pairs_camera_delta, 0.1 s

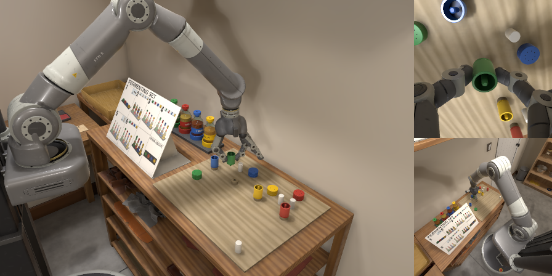R 89 69 1240, 4 86 51, 98 -14 17, 24, tips 0 -24 175, 30 102 173, 0 24 177, -30 106 171. Base. Camera 796, 1 -86 -50

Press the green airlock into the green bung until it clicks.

position x=-21 y=-43 z=+17 rotation rx=-0.2 ry=-0.2 rz=+0.2 grip=-15 thumb thumb_x=+0 thumb_y=+28 thumb_z=-13 index index_x=+0 index_y=-6 index_z=+2 middle middle_x=+0 middle_y=-44 middle_z=-24 ring ring_x=+0 ring_y=-4 ring_z=+2 | base forward=+0 left=+0 turn_left=+0.0
